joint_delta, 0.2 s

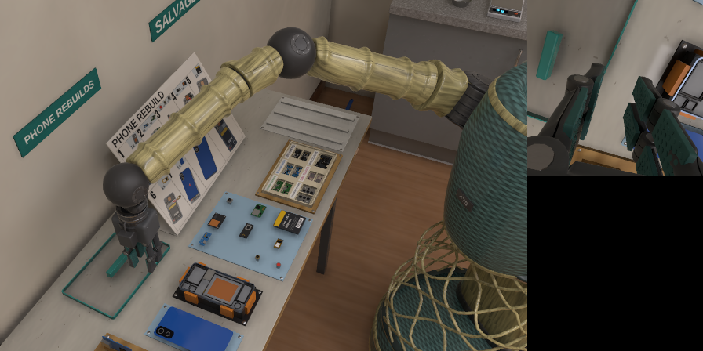R joints 114 13 50 56 -51 -78 -22, 970 -91 943, 0 0 -100, -79 61 1, 32. Torso joints 522. Base. Camera 948 667 1904, -23 -67 -70, -95 32 0

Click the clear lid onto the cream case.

R465480486399513482492500 B500500500
